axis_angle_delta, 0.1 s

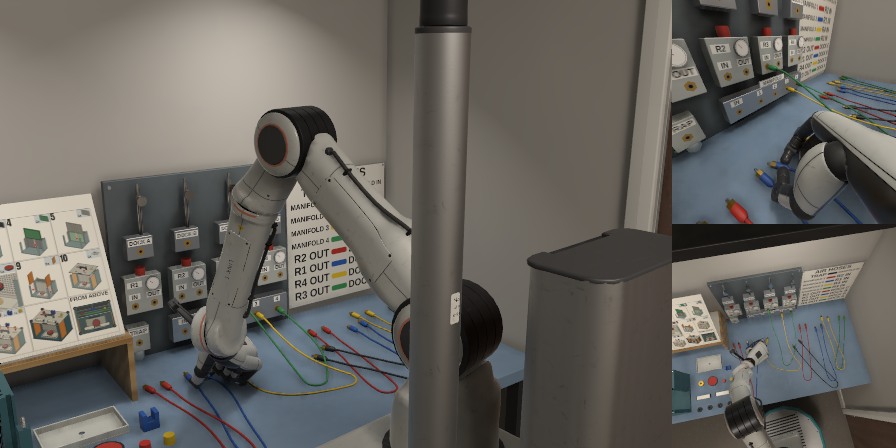R 725 18 -1, 54 19 -82, 33 -94 -1, 0, tips 25 52 154, 27 78 157, 9 62 90, -14 59 81, -31 59 73. Base. Camera -507 652 689, 75 -61 -25, -63 -77 -1

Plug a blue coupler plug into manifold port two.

position: 0.1 0.1 0.8; rotation: -0.52 -0.48 0.71 0.1; thumb: 0.1 1.2 -0.5; index: 0.2 -1.1 -0.6; middle: 0.0 0.1 -0.1; ring: -0.1 0.2 -0.1; little: 0.1 0.0 0.0
base: 0.0 0.0 0.0
